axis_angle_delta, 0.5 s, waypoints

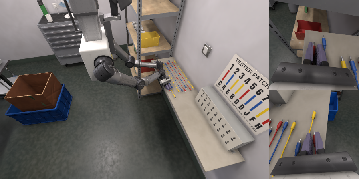R 593 -104 22, 29 -84 -47, -95 -33 0, 11. L 574 312 22, 2 89 -46, 100 -3 0, 11. Base. Camera 148 -858 1004, 8 63 -77, 99 -16 -3

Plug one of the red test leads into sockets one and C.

right position: -0.7 -0.4 3.3; rotation: 0.21 0.11 0.97 2.5; gripper: 0.0
left position: -0.5 -0.5 3.5; rotation: -0.08 0.01 -1.00 3.8; gripper: 0.0
base: 0.0 0.0 0.0
